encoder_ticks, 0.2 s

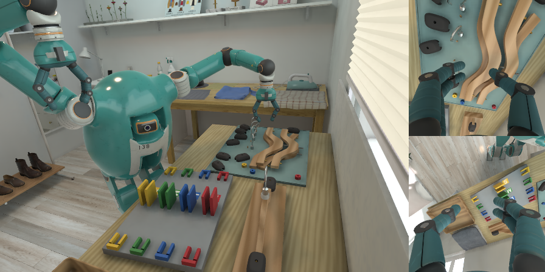R joints 43 147 4 106 -30 99 115, 302 -319 415, 0 0 -100, 0 100 0, 60, tips 0 -39 146, 12 38 147, -12 38 147. L joints 95 109 -76 108 -75 83 56, 413 463 153, 1 0 -100, 82 57 1, 43, tips 0 31 146, 12 -29 147, -12 -29 147. Torso joints 423. Base. Camera 1004 -512 563, -66 63 -40, 71 70 -7
2541,3716,2096,3254,1710,3173,3354,60,0,-39,146,12,38,147,-12,38,147,3126,3288,1188,3277,1192,2988,2687,43,0,31,146,12,-29,147,-12,-29,147,423,0,0,2048

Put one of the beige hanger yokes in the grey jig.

2541,3716,2095,3254,1710,3174,3354,60,0,-39,146,12,38,147,-12,38,147,3092,3304,1171,3233,1187,2954,2748,43,0,31,146,12,-30,147,-12,-30,147,423,0,0,2048
